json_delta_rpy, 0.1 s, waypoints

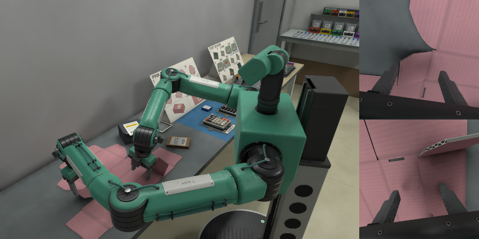R 533 69 36, 18 -9 -98, -90 39 -20, 69. L 722 203 54, -2 -4 -100, -40 -91 4, 71. Base. Camera 215 869 812, 15 -84 -52, -98 -18 0

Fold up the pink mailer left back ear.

{"right": {"position": {"x": -0.6, "y": 0.4, "z": -11.6}, "rotation": {"roll": -0.3, "pitch": -0.5, "yaw": 0.0}, "grip": 0.64}, "left": {"position": {"x": -7.2, "y": -13.6, "z": 12.9}, "rotation": {"roll": -1.0, "pitch": 0.6, "yaw": -0.3}, "grip": 0.63}, "base": {"forward": -0.1, "left": -0.3, "turn_left": 0.0}}
